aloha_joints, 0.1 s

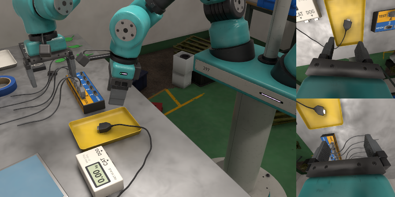R joints -8 51 67 -12 62 -66, 770 -198 166, 3 17 -99, 98 -20 0, 94. L joints -29 50 96 -31 34 22, 662 -67 128, 21 -13 -97, -52 -85 0, 58. Camera 1029 496 549, -54 -64 -55, -76 65 -1
[-0.515, 0.872, 1.667, -0.543, 0.589, 0.378, 0.61, -0.134, 0.886, 1.171, -0.209, 1.085, -1.148, 1.00]

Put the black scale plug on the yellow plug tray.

[-0.515, 0.868, 1.664, -0.536, 0.597, 0.372, 0.61, -0.134, 0.886, 1.171, -0.210, 1.085, -1.147, 1.00]
